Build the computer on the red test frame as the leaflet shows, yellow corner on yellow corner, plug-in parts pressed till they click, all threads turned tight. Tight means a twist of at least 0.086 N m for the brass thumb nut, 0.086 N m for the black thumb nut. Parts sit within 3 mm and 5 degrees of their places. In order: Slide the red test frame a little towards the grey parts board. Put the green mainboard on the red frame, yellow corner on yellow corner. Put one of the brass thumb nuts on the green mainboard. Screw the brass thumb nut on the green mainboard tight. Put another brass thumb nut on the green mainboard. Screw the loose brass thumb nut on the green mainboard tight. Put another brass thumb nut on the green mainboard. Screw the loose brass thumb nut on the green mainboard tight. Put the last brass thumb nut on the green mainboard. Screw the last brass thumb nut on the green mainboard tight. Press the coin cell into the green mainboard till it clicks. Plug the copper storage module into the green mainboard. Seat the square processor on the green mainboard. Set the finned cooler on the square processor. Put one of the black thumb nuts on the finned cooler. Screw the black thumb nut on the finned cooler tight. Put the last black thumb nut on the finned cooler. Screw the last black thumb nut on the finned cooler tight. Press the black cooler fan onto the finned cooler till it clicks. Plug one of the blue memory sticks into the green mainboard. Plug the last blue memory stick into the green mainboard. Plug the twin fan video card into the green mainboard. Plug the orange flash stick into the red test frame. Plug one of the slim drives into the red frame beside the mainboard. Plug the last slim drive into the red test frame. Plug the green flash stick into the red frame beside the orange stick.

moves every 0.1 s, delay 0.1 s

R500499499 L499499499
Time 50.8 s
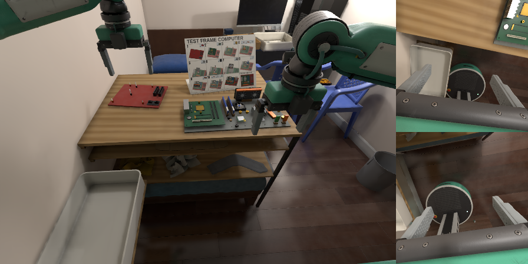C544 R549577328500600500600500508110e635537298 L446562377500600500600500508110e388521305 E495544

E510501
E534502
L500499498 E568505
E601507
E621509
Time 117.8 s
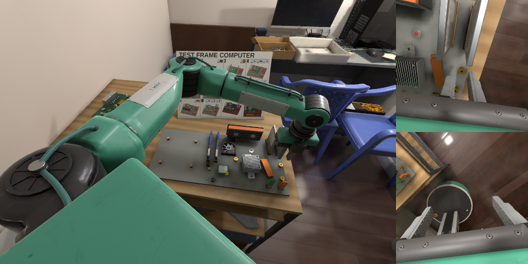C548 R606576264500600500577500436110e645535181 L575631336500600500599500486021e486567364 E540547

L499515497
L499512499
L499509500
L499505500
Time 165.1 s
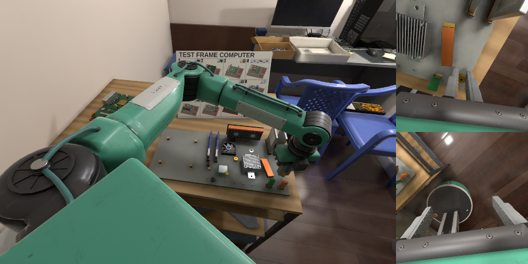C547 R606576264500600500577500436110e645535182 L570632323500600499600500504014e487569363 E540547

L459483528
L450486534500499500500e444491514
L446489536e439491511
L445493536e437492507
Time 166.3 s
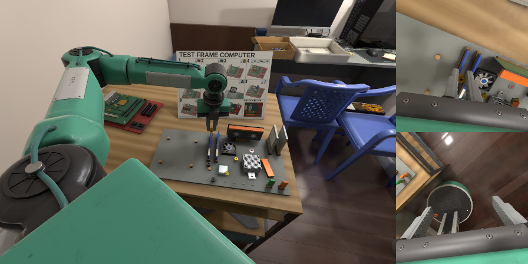C548 R606575264500600500577500436110e646535181 L505621368500600500600500506014e412559362 E540547

L445498537500499500500e457496478
L445500537
L445499537
L445499537
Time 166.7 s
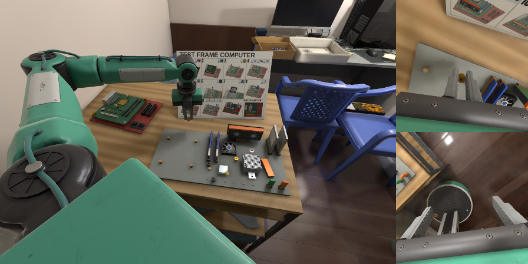C548 R606576264500600500577500436110e646535181 L485622382501600499600499507014e398559354 E540547

L445499537501499501500
L446500537
L446500537
L446500536
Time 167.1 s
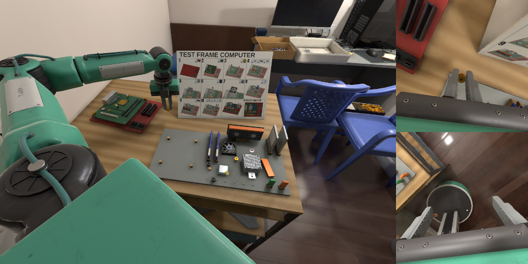C548 R606576264500600500577500436110e646535181 L462622398500600500600500508014e386559345 E540547

L446500536500499500500
L446500537
L446501537501499500500
L446501536
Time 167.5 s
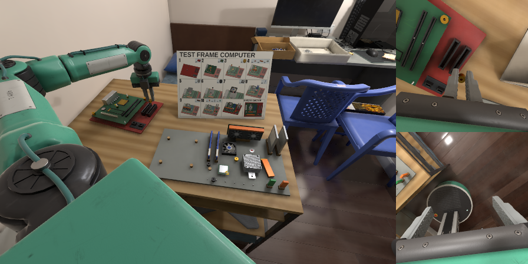C548 R606576264500600500577500436110e646535181 L439623414501600499600499508014e382559341 E540547

L446501536
L447502536
L447502536501499501500
Re500500501 L448502536e518500517
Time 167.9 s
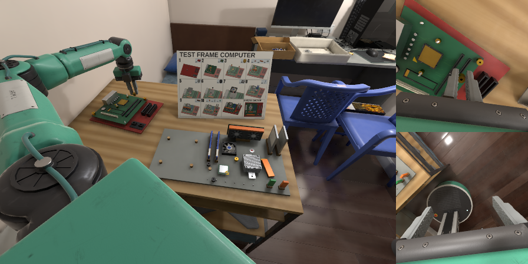C548 R606576264500600500577500436110e646535181 L416624429501600500600499509014e383559342 E540547

L450503534
L460502528
L471505520
L485508511
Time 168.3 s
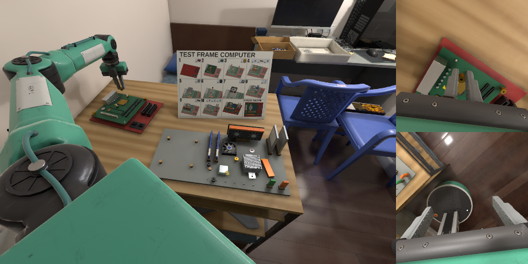C548 R606576264500600500577500436110e646535181 L396627443501600500600499510014e393560350 E540547

L495512504
L500508500
L501502499
hold
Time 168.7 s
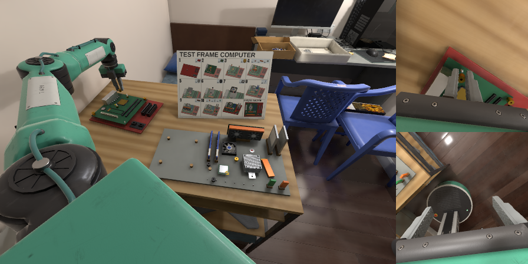C548 R606576264500600500577500436110e646535181 L394630445501600500600499510014e395562352 E540547

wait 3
L501498498
L502498497
hold
L501498498
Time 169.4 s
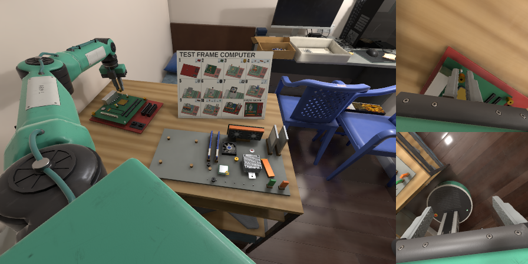C548 R606576264500600500577500436110e646535181 L395630444501600500600499510014e394562351 E540547

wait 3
L499500499500499500500
L499502499
L499504499
L500504499
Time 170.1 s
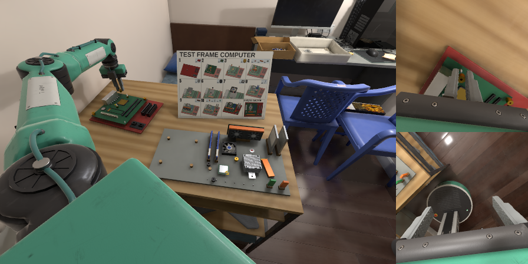C548 R606576264500600500577500436110e646535181 L395631444501600500599499511014e395562352 E540547

L500503499
L500503499
L500503498
L500504498
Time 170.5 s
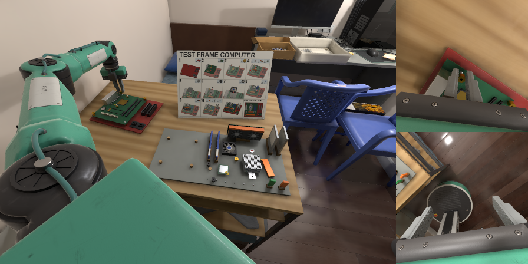C548 R606576264500600500577500436110e646535181 L395633445501600500599499511014e396563352 E540547

L500504498
L500503498
L500501498
hold
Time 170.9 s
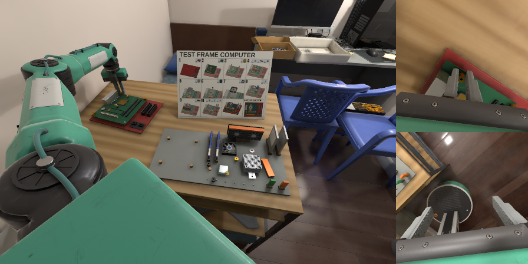C548 R606576264500600500577500436110e646535181 L395635444501600500599499510013e396563352 E540547

hold
L502499498500522500506
L503498498500544501500
L503498498500553500500
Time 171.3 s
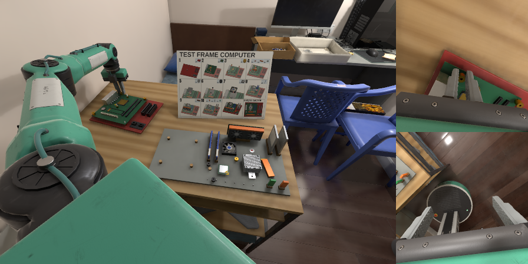C548 R606576264500600500577500436110e646535181 L395636444501600500599499490013e396563352 E540547

L503498497499551500500
L503498497500550500500e501497501
L503498496500551500500
L503498496500551500500
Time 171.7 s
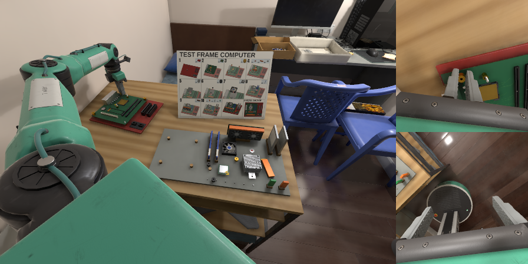C548 R606576264500600500577500436110e646535181 L396636444500600500566500425013e395564352 E540547

L502498496500551500500
L502498495500551500500
L501498495499551500500
L501498495499550500500
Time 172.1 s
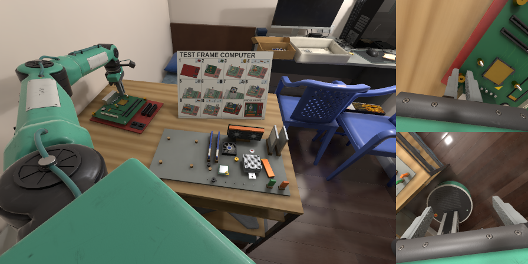C548 R606576264500600500577500436110e646535181 L396636443500600500490500401013e394563350 E540547

L500498495500547500500
L501498496500530499500
hold
L501498497499502500500
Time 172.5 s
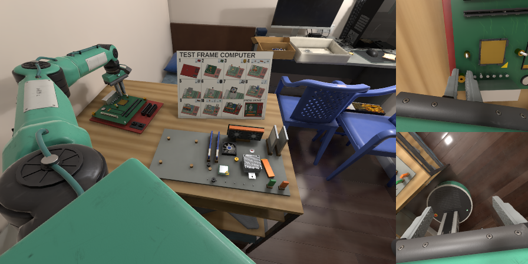C548 R606576264500600500577500436110e646535181 L396636442501600501448501415013e392563349 E540547

hold
hold
L500498498500500500500
hold
hold
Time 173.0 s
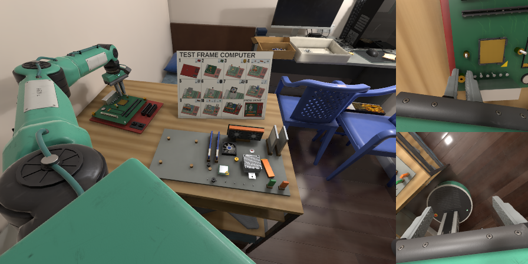C548 R606576264500600500577500436110e646535181 L396636442500600500446500416013e393564350 E540547

hold
L500498498500500500500
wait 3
L500498498500499500510
L501498498500497500504
L501498498500491500500
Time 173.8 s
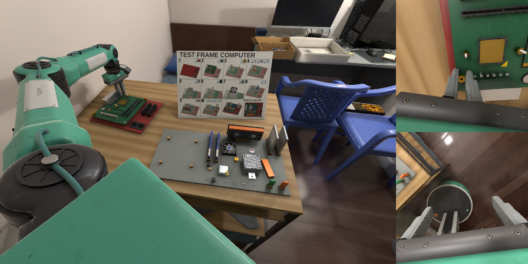C548 R606576264500600500577500436110e646535181 L396636442500600500446500416019e393564350 E540547

L501499499500475500500
L501499501500458500500
L501498502500449500500
L500498502501447500500
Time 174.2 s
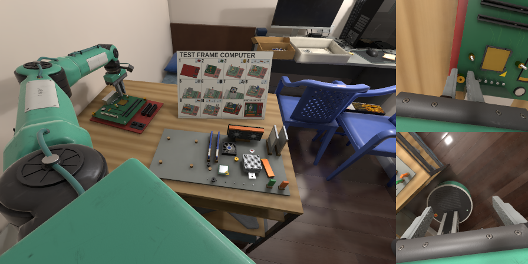C548 R606576264500600500577500436110e646535181 L396636442500600500477500403017e393564350 E540547

L499498501501447500500
L499498501500446500500
L499498501500447500500e507499505
L499499501500451500500
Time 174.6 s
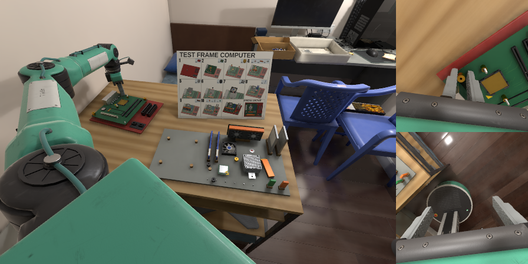C548 R606576264500600500577500436110e646535181 L396636444500600500552500414017e395565351 E540547

L499498501500468500500
L500498499
hold
hold
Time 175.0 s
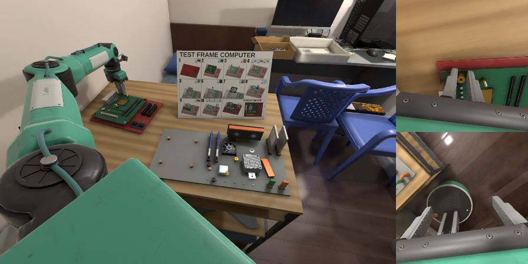C548 R606576264500600500577500436110e646535181 L396636444501600500585499447017e396564352 E540547

L500498499501502500493
L500499499501507500500
L501499497500524500500
L502499496500542500500
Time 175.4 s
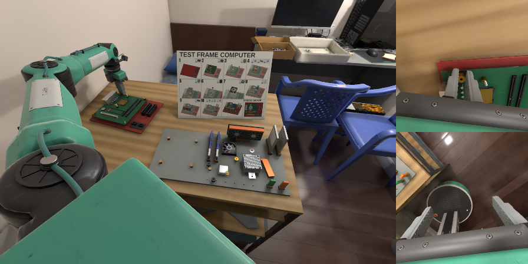C548 R606576264500600500577500436110e646535181 L396635444501600500583500444013e395564352 E540547

L502499496500551500496
L502499495500553500500
L501499495500553500500
L500499495499553500500e500497499
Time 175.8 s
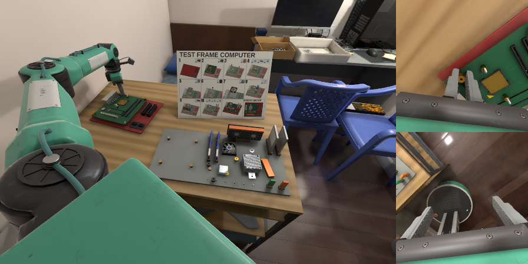C548 R606576264500600500577500436110e646535181 L396635443501600501521500402013e394564351 E540547

L500499495499553500500
L499499495500550500500
L499499496500532500500
L500499497500512500500
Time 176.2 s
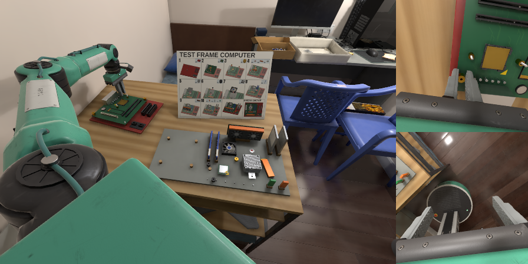C548 R606576264500600500577500436110e646535181 L396636442501600500457501410013e393564350 E540547

hold
hold
L500498498500500500500
hold
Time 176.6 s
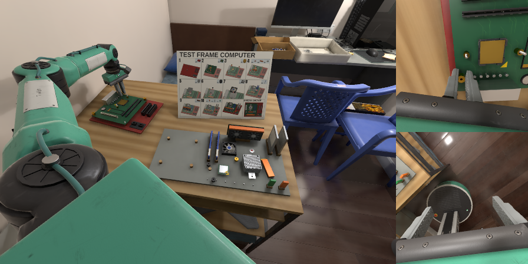C548 R606576264500600500577500436110e646535181 L396636442501600501447501415013e392564350 E540547

hold
hold
L500498498500500500500
hold
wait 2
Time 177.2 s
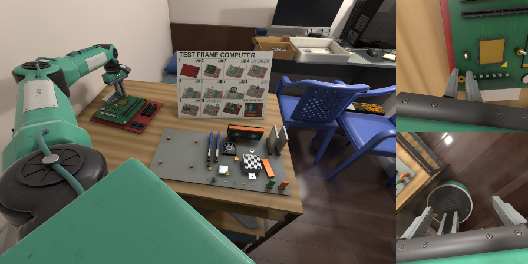C548 R606576264500600500577500436110e646535181 L396636442501600501446501416013e392564349 E540547

L500498499500497500510
L500499499500491500504
L501499500500475500500
L502499501500458500500
L501498502500449500500
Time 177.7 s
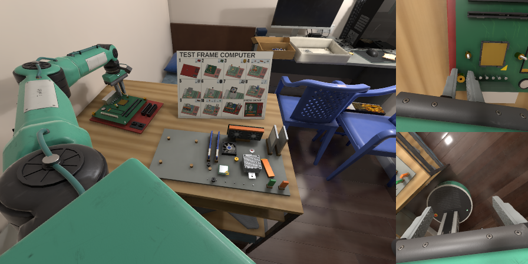C548 R606576264500600500577500436110e646535181 L396636442501600500461501408017e393564350 E540547

L500498502500447500500
L499498502500447500500
L499498501500447500500
L499498501500447500500e506498503
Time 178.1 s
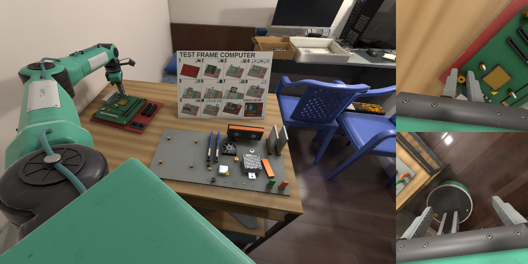C548 R606576264500600500577500436110e646535181 L396636444501600500543500410017e395565351 E540547

L499499500500450500500
L499498500500468500500
hold
hold
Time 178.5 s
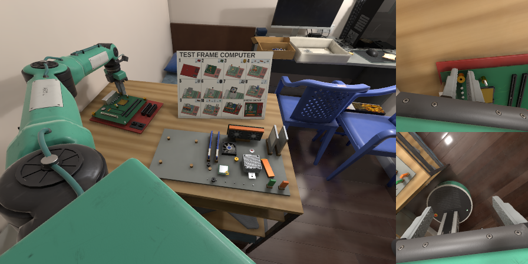C548 R606576264500600500577500436110e646535181 L396636444501600500584499446017e396564352 E540547

hold
L500498498500502500493
L500498498500507500500
L501498498500524500500
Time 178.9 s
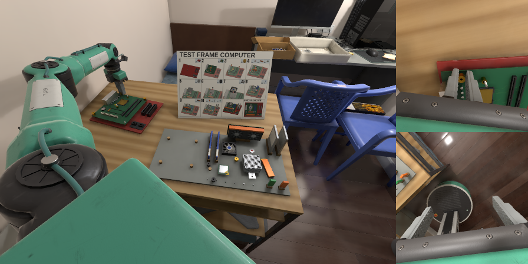C548 R606576264500600500577500436110e646535181 L396636444501600500583499444013e396565352 E540547

L502498497500542500500
L502498496500551500496
L501498496500552500500
L501498496500553500500
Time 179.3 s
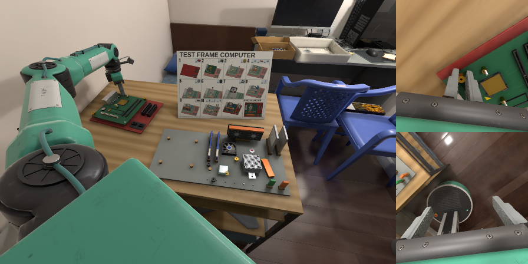C548 R606576264500600500577500436110e646535181 L396636444501600500539500408013e395565351 E540547

L500498496500553500500
L500498496500553500500e499497500
L499498496500549500500
L499498497500532500500
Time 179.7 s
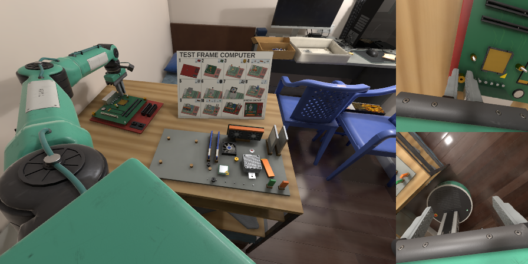C548 R606576264500600500577500436110e646535181 L396636442501600500465500406013e393564351 E540547

hold
hold
hold
L500498499501498500510
L501498499501493500504
